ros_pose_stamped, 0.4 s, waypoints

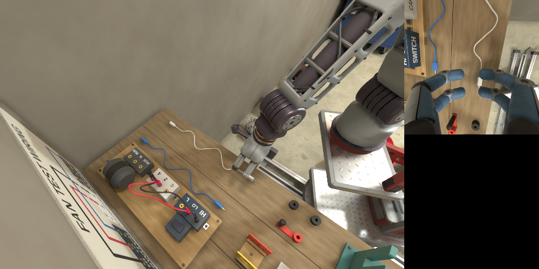R 678 242 76, 22 11 -97, -34 -92 -19, 23, tips 18 -19 131, 18 20 130, -18 19 131, -18 -19 131. Base. Camera 711 554 655, 18 -57 -80, -97 -24 -5
pose: {position: {x: 0.6781, y: 0.2416, z: 0.0760}, orientation: {x: -0.975, y: 0.183, z: -0.096, w: 0.077}}
gripper: {position: 0.0233}
thumb: {thumb_x: 0.0185, thumb_y: -0.0193, thumb_z: 0.1308}
index: {index_x: 0.0184, index_y: 0.0199, index_z: 0.1304}
middle: {middle_x: -0.0184, middle_y: 0.0195, middle_z: 0.1305}
ring: {ring_x: -0.0184, ring_y: -0.0194, ring_z: 0.1307}
base: {forward: 0.0000, left: 0.0000, turn_left: 0.000}

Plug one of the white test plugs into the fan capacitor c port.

pose: {position: {x: 0.6694, y: 0.2255, z: 0.0321}, orientation: {x: -0.973, y: 0.230, z: -0.021, w: -0.004}}
gripper: {position: 0.0231}
index: {index_x: 0.0184, index_y: 0.0197, index_z: 0.1302}
middle: {middle_x: -0.0184, middle_y: 0.0196, middle_z: 0.1301}
ring: {ring_x: -0.0184, ring_y: -0.0198, ring_z: 0.1304}
